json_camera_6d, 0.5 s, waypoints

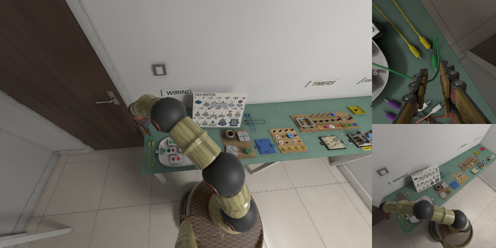R -293 68 948, -1 55 83, -89 -38 24, 20. Base. Camera 931, 0 -56 -83
{"arm": {"position": [-0.293, 0.068, 0.948], "rotation": [-0.452, 0.741, -0.496, -0.892, -0.384, 0.240], "gripper": 0.020}, "base": [0.000, 0.000, 0.000]}

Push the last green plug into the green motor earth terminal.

{"arm": {"position": [-0.295, 0.071, 0.956], "rotation": [-0.460, 0.738, -0.494, -0.888, -0.390, 0.245], "gripper": 0.020}, "base": [0.000, 0.000, 0.000]}
